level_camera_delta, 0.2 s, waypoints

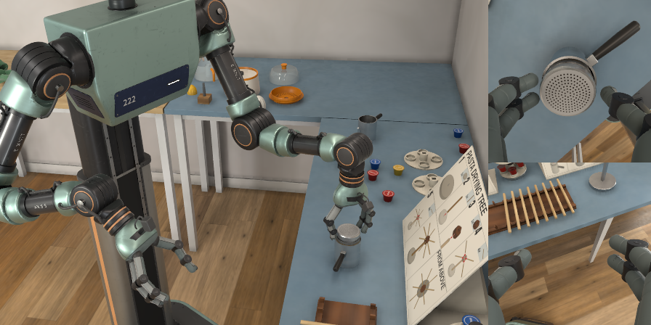R -170 764 839, 66 64 -39, -51 0 -86, 83, tips 0 -51 145, 12 50 147, -12 50 147. L 227 898 1158, -1 100 0, -92 0 -38, 66, tips 0 42 145, 12 -41 146, -12 -41 147. Base. Camera 999, -2 51 86, 100 4 0

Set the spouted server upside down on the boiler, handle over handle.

R500500500500500500501t500500500i500500500m500500500 L500500500500500500491t500495500i500505500m500505500 B500500500
